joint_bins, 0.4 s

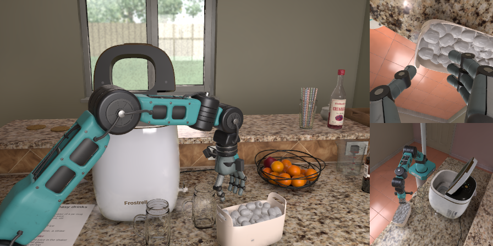R joints 67 37 70 0 68 -15, 253 -535 174, 4 -8 -100, 63 -77 9, 41, tips 0 -28 122, 19 29 123, 0 28 123, -19 28 123. Camera -582 -349 600, 97 -7 -25, -7 -100 0

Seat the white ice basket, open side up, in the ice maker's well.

127 140 106 131 137 67 188 128 116 128 128 140 128 128 139 128 128 139 128
